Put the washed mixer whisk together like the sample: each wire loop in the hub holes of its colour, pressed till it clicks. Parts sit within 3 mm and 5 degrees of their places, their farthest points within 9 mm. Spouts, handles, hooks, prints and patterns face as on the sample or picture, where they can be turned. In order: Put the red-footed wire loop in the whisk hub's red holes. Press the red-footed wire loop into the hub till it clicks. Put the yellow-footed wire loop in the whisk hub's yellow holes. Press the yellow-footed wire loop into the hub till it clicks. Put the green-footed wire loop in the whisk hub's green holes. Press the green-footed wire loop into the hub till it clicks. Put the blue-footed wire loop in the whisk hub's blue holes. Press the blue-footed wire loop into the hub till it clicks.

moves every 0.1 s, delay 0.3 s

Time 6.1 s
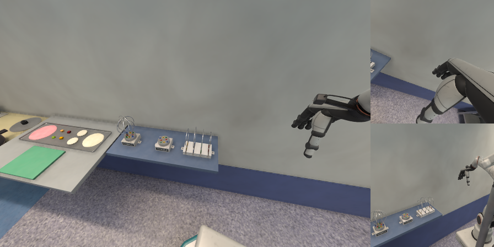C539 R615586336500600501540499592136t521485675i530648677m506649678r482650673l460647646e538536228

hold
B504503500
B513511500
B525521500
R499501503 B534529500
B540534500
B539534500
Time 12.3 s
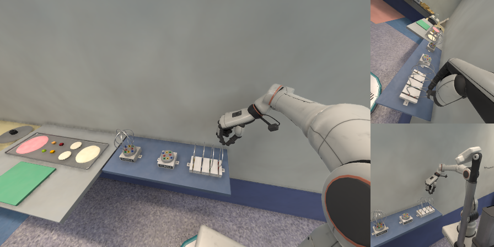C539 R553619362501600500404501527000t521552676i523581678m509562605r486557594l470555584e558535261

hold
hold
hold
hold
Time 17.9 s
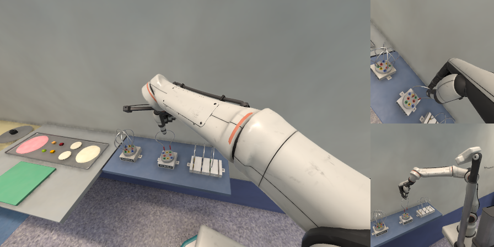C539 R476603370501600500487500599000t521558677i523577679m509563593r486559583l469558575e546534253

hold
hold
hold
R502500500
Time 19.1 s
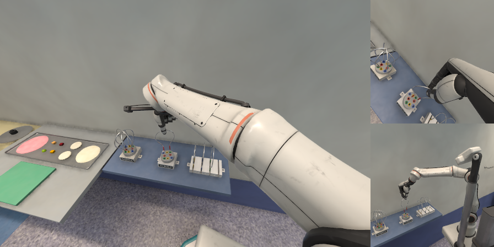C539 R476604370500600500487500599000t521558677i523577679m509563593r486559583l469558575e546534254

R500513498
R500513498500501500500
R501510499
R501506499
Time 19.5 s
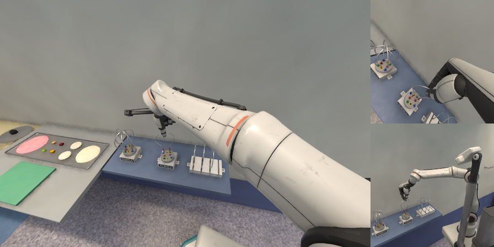C539 R476608369500600500488500599000t522557677i523577678m509563593r486559583l469558575e545534254

R501503499
R501501499
hold
hold
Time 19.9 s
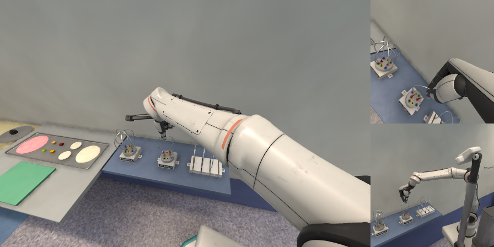C539 R476613369500600500489500599000t522557677i523577678m509563593r486559583l469558575e545534254

hold
hold
R500500499
R500501499500499500500
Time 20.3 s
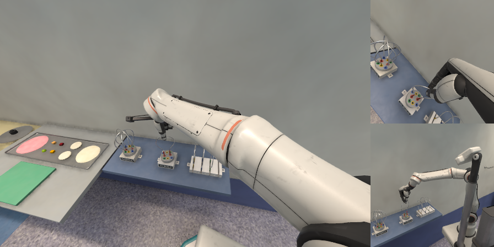C539 R476613369500600500489500599000t522557677i523577678m509563593r486559583l469558575e545534254

R501502500500498500500
R502502500500498500500
R501502499500498500500
R501502499
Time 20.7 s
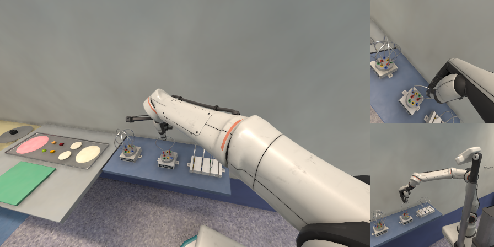C539 R476614369500600500488500599000t522557677i523577678m509563593r486559583l469558575e545534254

R501503499
R501503499
R501504499
R501504499
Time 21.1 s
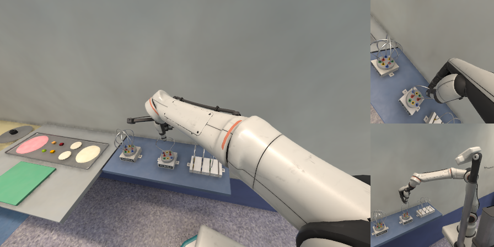C539 R476615369500600500486500599000t522557677i523577678m509563593r486559583l469558575e545534254

R501505499
R501504500500499500500
R501502500
hold
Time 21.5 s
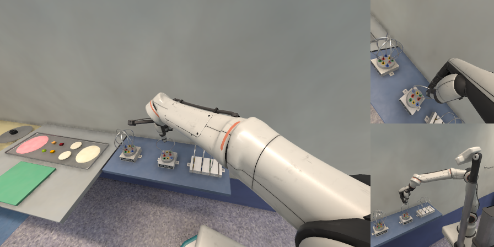C539 R476617369500600500486500599000t522557677i523577678m509563593r486559583l469558575e545534255

R501500499
hold
hold
hold
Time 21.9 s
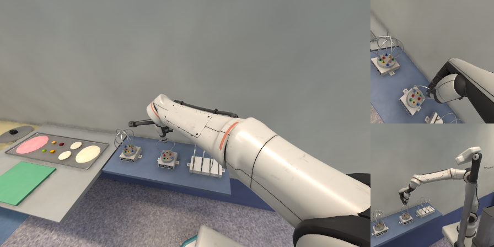C539 R476618369500600500485500599000t522557677i523577678m509563593r486559583l469558575e545534255

Rt500503499i500497499
Rt500501500i500499500l500500501
R501500499t500499500i500501500l500500501
Rt500498500i500502500l501500500
Rt500498500i500502500l501500500
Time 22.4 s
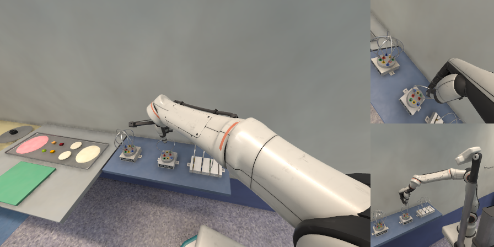C539 R476619369500600500485500599000t522557677i523578679m509563593r486559583l469558575e545534255

Rt501497500i500503500
Ri500503500
Rt500497500m500500501r500499501
Ri499501500m500498504r500499503l500499502
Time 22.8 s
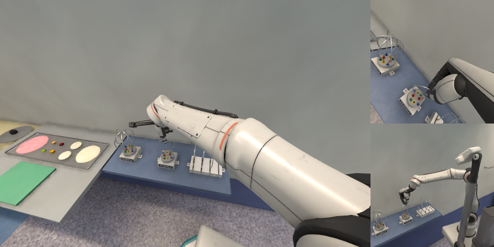C539 R476619369500600500485500599000t522554677i523580679m509563593r486560583l469558576e545534255

Rm500498506
Rm500500504r500500503l500499502
Rt499501500m500500503r500500503l501500502
R501500499m500500503l501500502
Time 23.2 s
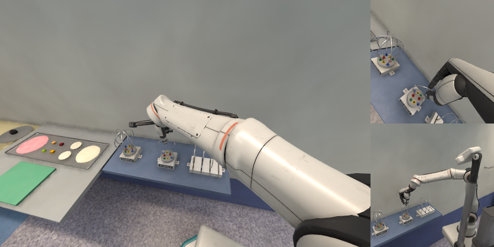C539 R476619369500600500485500599000t522551677i523582679m509561597r486559585l469557577e545534255

Rm500500503r500500503l501500502
R501498499m500500503r500500503l500500502
R501495500m500500503r500500503l500500502
R501493500m500500503r500500503l500500502
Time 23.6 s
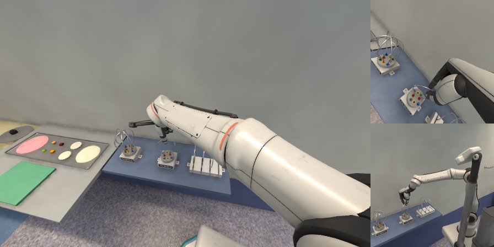C539 R476619369500600500485500599000t521552677i522582679m509562601r486559588l469557580e545534255

R502492500m500500503l501500502
R502494500t500500499r500499502
Rl501499501
R500499499r500499501l501499501
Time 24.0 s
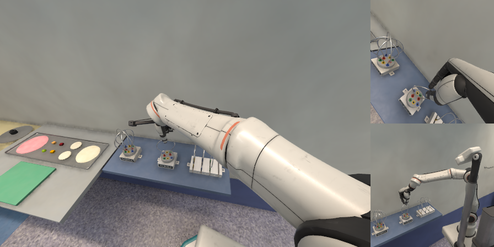C539 R476617369500600500485500599000t521552677i522582679m509561605r486558592l469557583e545534255

hold
Rl500500501
R501497500500496500500t500504500i501494500
R500493500500489500500
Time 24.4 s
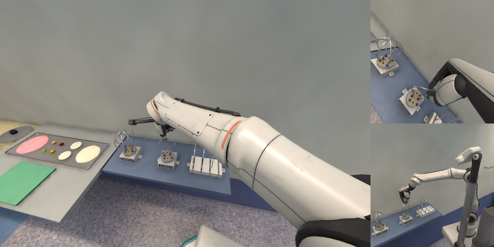C539 R476616369500600500485500599000t522552676i522582679m509561606r486557594l470556584e545534255

R500492499500482501500t500504500i501493499
R500495499500478501500t500504500
R501498500500476501500t500504500
R502499500500475501500t500503499i501496499
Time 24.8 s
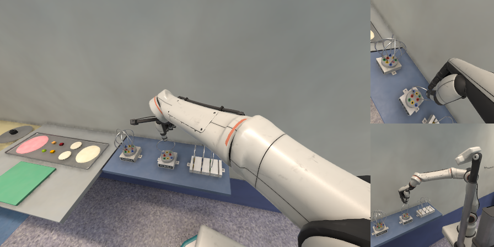C539 R476614369501600500470500595000t522556676i523576678m509561606r486557594l469556585e546534254

R502500500500475501500t500503499i501495499m500500496r500500497l501500497
R501500499499475501500m500499495r500500496
R501499499499475501500m500500495r500500496l501501496
R501499499499474501500m500500496r500501496l500501497
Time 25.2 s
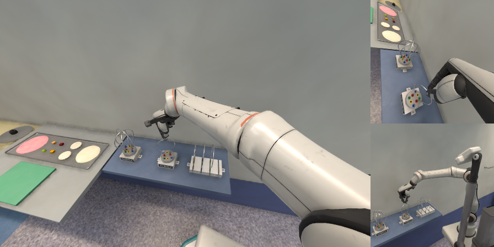C539 R476614370501600501436500577000t522557677i524575678m509561605r486557593l470556584e547534256

R501499500499473501500t500504499i500496499m500501497l500501497
R501500500499470501500m500501497r500501497
R501500499498467501500
R501501499498468501500t500505499i501495499
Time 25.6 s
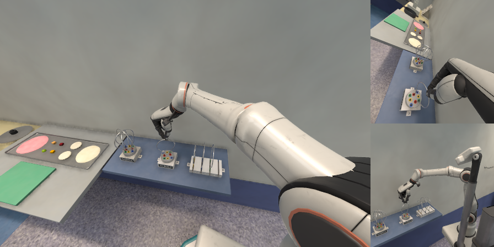C539 R476614370501600501411500546000t522556677i524574679m509561599r486558588l470557579e545535263

R501502499498475501500
R501503499498483500500t500504499i501497499m500500501
R501504499499491500500t500504499i500500499m500500503r500500502l501499502
R501506498t500503499i500501500m500500505r500499504l501499503
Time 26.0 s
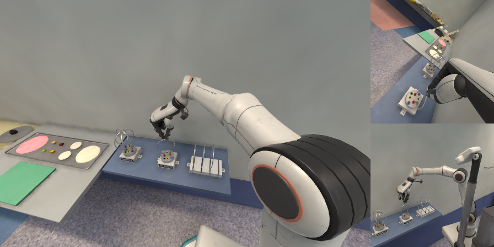C539 R476614370500600501400500503000t521556677i524573678m509562597r486558586l470557578e542540276

R501506498t500503499i500502500m500500505r500499505l500499504
R501506499m500500504r500500504l500499503
R501508499t500506498i500501500m500500503l500500503
R501510499t500508498i500499500
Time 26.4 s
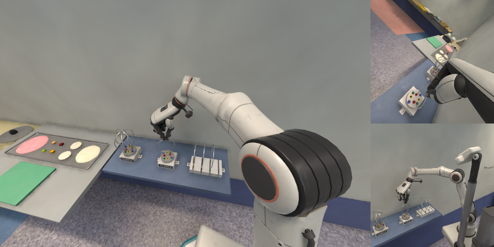C539 R476616369499600501400499494000t521554678i524572678m509562602r486557590l470556581e541541279

R501512498t500511497i500497499m499500500l501500500
R501514498t501512497i501496498m500500498r500500498l501500498
Rt501508498i500500499r500500499
Rt504537485i506468485m500500495r499500496l500500496
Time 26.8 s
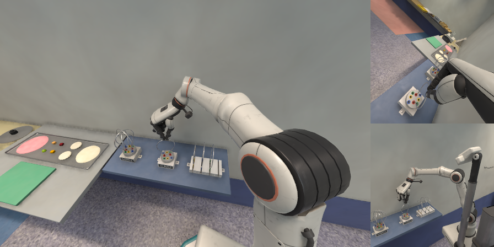C539 R475616370499600501400499495000t521554678i524571678m509562604r486558592l470556584e541541279

Rt504532488i505473488r499500496
Rt503528490i504478491m500500496r500500496l501501496
R502512499t503525491i504481492
R502505499t502515494i502491496m500500501r500500501l501500501
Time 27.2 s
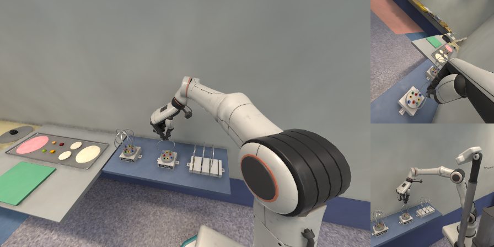C539 R475616370499600501400500495000t521555678i524570677m509562599r486557588l470556580e541541279

R503495498t500501498i497505500m500500506r499501505l501498504
R504481497499501500500t499493500i491515502m500500507
R511470497500503500500i497511501m500500505r500500503l500500503
R528474494500506500500t501495501i498506500r500500503l500500502
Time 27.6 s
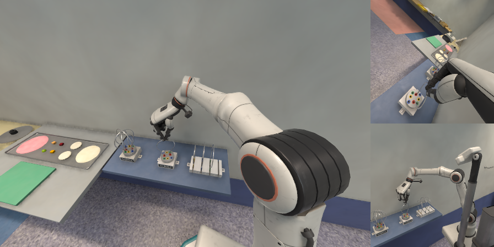C539 R476615370500600500400500495000t520557676i527572678m509562600r486557589l470556580e541541279

R543484492500509500500l500500502
R550496491500511500500r500499502
R551504490500512500500
R552509490499512499500
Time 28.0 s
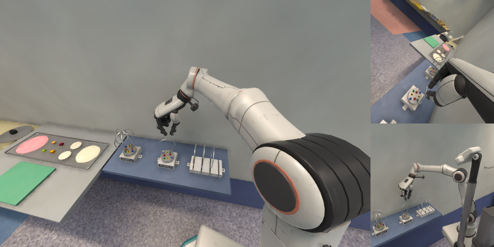C539 R487605368500600500400500503000t521551677i523582678m509562605r486558593l470555584e546538272

R547513490499510499500
R539521492500508499500
R528525494500506499500
R515522496
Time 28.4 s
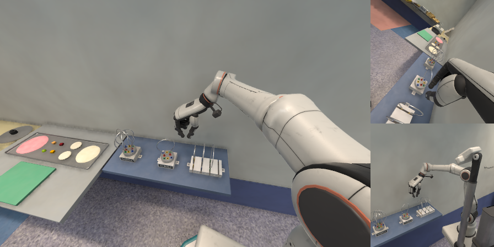C539 R508609364499600500402499521000t521550677i523582678m509562605r486557594l470555584e551534260

R504515498
R500508499
R500502499500500499500
hold
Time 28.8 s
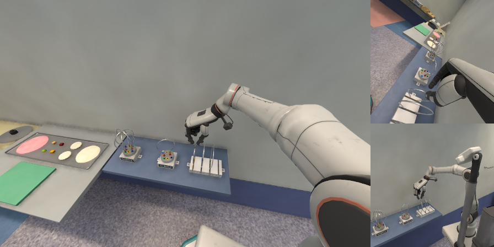C539 R516618363499600500404499526000t521550677i523582678m509562605r486557594l470555584e552534258

hold
hold
R502503499
R502508498
R502510498
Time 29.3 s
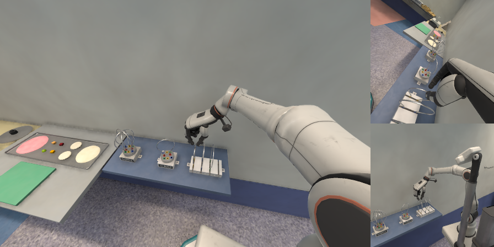C539 R516619363500600500404500526000t521550677i523582678m509562605r486557594l470555584e552534258

R502510499500501500500t500504500i500497500
R501509499t500506500i500495500
R501507499500500500500t500506500i500495500
Rt500506500i501494500
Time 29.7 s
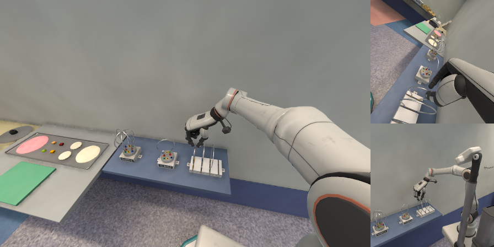C539 R516622363500600500404500526000t521551677i523582678m509562605r486557594l470555584e552534259

Rt500502499i500497499r500500499
Rt500505497i501494497m500500497r500501496l500501498
R500500499m500499495r500500496l501501496
Rt501508498i501493498r500500496
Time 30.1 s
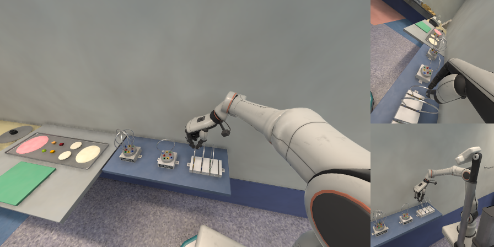C539 R516625363500600500404500527000t521556678i523578679m509562605r486557594l470555584e552534260

Rt501507499m500500495r500500496l501501496
R501498498t501508498i501492498m500500495r500500496l500501497
R501496498t501510497i502489496m500500496r500501496l500501497
R501492499t501511497m500500496r500501496l500501497
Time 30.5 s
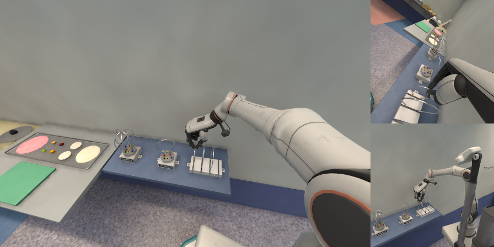C539 R516625363500600500404500527000t521557676i523577678m509561600r486557589l470556580e552534260

R501486500i502489496m500500496r500501496l500501497
R500480500500499500500m500500496r500501496l500501497
R499472500m500501496l500501497
R497466500500498500500r499502498l500501498
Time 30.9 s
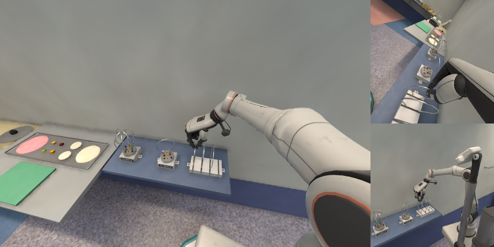C539 R516623363500600500404500527000t521557677i523577678m509562595r486558584l469558576e552534259

R494461500500496500500
R490459501500495500500m500501499r499502498
R484458502499494500500
R479460503499493500500
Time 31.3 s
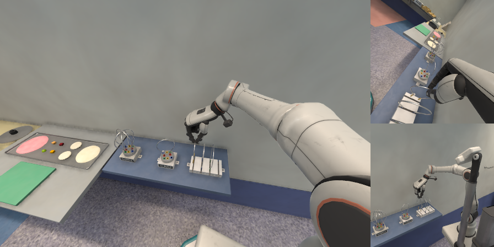C539 R515610363500600500403500524000t521557677i523577678m509563590r486559581l469559573e552534258

R473464505500493500500
R467468506500492500500
R463473506499490501500
R460477506499490501500
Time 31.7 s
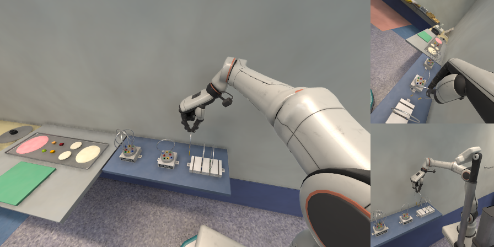C539 R507592365501600500401500515000t521557677i523577678m509564590r485561580l469559572e550535263

R461482506500490501500
R463485505500491501500
R470489504500493501500
R476491503500495501500
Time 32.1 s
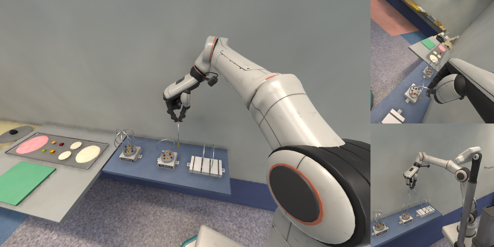C539 R490581367501600500400501500000t521557677i523577678m509564590r485561580l469559572e545539276

R486494502501497501500
R491496501501498501500
R497497500500499501500
hold
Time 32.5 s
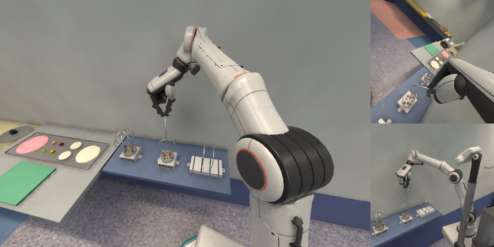C539 R478576369501600500401501490000t521557677i523577678m509564590r485561580l469559572e540544285

Rt502511497m500500499
hold
hold
R501501499
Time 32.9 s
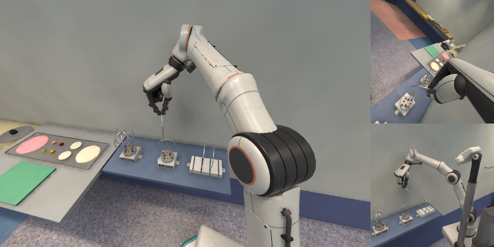C539 R476576369500600500401500488000t521557677i523577678m509564590r485561580l469559572e539545286

R501503499
R502508498
R503513498
R504518499500501500500
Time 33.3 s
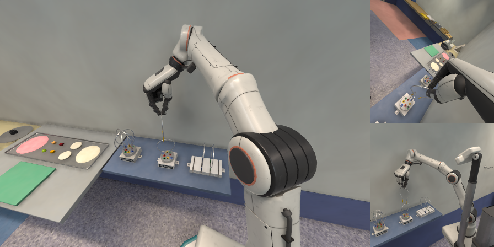C539 R476576370500600500401500489000t521557677i523577678m509564589r485561580l469559572e539545286

R504523499
R503527499
R503530499
R502532498
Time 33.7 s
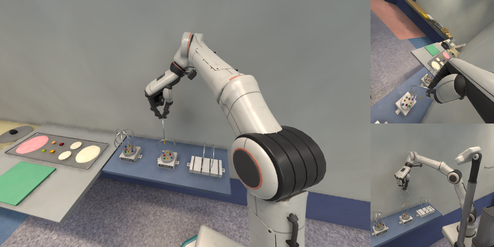C539 R477583370500600499401500489000t521557677i523577678m509564589r485561580l469559572e540543283

R501532498
R501529498
R501525498
R501519498
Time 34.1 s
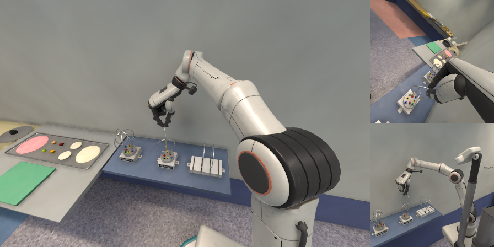C539 R478597370500600499401500489000t521557677i523577678m509564589r485561580l469559572e541542281

R501514499
R501509499
R501505499
hold
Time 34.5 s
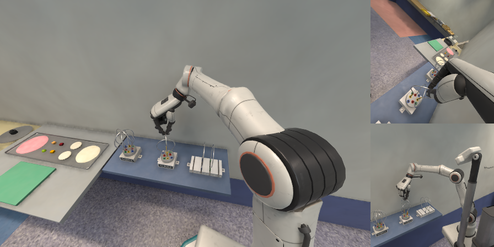C539 R478608370500600499401500490000t521557677i523577678m509564589r485561580l469559572e541542280

hold
Rt503511496
hold
hold
